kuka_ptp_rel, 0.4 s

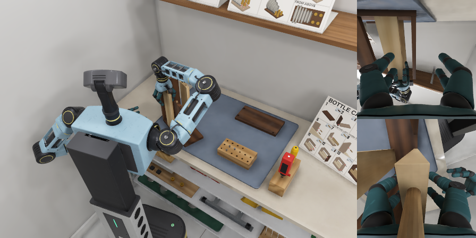R joints 115 24 -102 100 -67 86 109, 424 -43 216, 0 0 -100, -79 61 0, 42, tips 18 -29 131, 19 29 131, -19 29 131, -19 -29 131. L joints -41 40 -17 140 -120 -5 46, 361 91 118, 81 -59 0, 59 81 0, 86, tips 19 51 131, 19 -51 131, -19 -51 131, -19 51 131. Torso joints 714. Base. Camera -655 -645 1291, 63 32 -71, 37 -92 -8

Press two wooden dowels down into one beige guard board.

R: PTP_REL {A1 3.40, A2 1.16, A3 3.00, A4 -0.23, A5 3.42, A6 4.30, A7 -0.32}
R: GRIP(42.1)
L: PTP_REL {A1 -0.44, A2 0.65, A3 -0.15, A4 0.21, A5 -0.15, A6 -0.83, A7 0.07}
L: GRIP(86.4)
